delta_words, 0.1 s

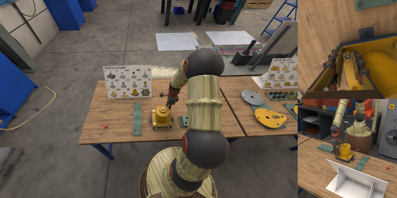R 163 831 530, -5 100 -5, -10 -6 -99, 19. Base. Camera 1737, 0 79 61, 100 0 0

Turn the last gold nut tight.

R up 1 tipnear 2 cw 30 tipright 2 close 8 B500500500
